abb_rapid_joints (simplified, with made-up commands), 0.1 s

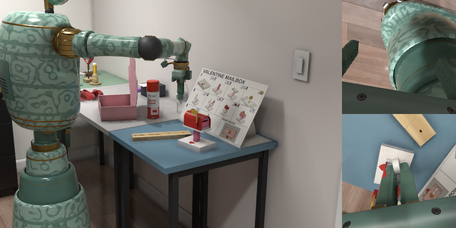R joints 96 56 -98 93 120 -99 -59, 502 -334 988, 0 0 -100, 80 60 0, 6. L joints -34 6 -21 121 21 -98 51, 140 158 703, 0 0 -100, 0 -100 0, 110. Torso joints 358. Base. Camera -628 -1951 1484, 53 80 -28, 83 -55 0
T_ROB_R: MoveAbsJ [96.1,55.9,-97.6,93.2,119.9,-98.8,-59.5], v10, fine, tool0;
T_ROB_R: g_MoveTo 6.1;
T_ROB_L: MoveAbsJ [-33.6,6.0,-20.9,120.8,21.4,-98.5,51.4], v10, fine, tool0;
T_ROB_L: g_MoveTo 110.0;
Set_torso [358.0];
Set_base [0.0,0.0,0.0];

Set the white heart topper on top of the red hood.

T_ROB_R: MoveAbsJ [99.1,57.6,-99.4,89.0,122.5,-99.9,-50.6], v300, fine, tool0;
T_ROB_R: g_MoveTo 0.5;
Set_base [0.1,0.1,0.0];
